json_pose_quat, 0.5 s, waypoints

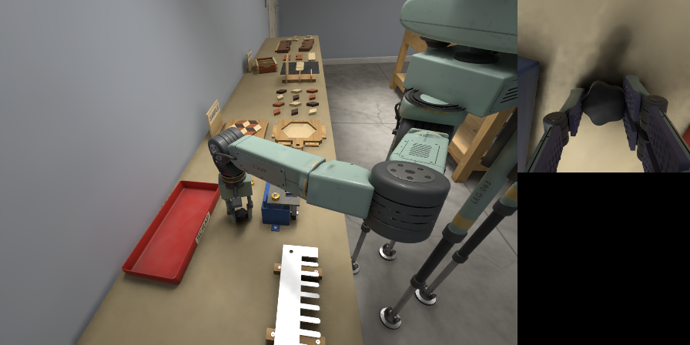R 704 -115 23, 0 0 -100, 97 -24 0, 36. Base. Camera 776 344 565, -22 -73 -65, -93 36 -8
{"arm": {"position": [0.704, -0.115, 0.023], "rotation": [0.001, -0.786, -0.618, 0.001], "gripper": 0.036}, "base": [0.000, 0.000, 0.000]}

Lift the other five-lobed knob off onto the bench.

{"arm": {"position": [0.704, -0.115, 0.022], "gripper": 0.052}}
